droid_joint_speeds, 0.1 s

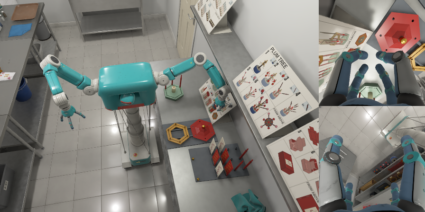R joints 12 144 0 118 -36 78 109, 295 -385 1283, 0 0 -100, 0 100 0, 126, tips 0 -73 123, 72 0 123, 0 72 123, -72 0 123. L joints 29 121 -61 89 -57 65 -33, 261 689 1100, 1 0 -100, 98 -18 1, 26, tips 0 20 123, 19 0 123, 0 -19 123, -19 0 123. Torso joints 561. Base. Camera 1127 57 2451, -58 10 -81, 17 98 0

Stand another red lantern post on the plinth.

[0.06, 0.00, -0.03, 0.03, 0.00, 0.01, 0.01, 0.00, 0.000, 0.000, 0.000, 0.000, 0.000, 0.000, 0.000, 0.000, 0.000, 0.000, 0.000, 0.000, 0.00, 0.03, -0.02, 0.02, 0.02, -0.02, -0.02, 0.80, 0.000, 0.000, 0.000, 0.000, 0.000, 0.000, 0.000, 0.000, 0.000, 0.000, 0.000, 0.000, 0.000, 0.284, 0.000, 0.00]
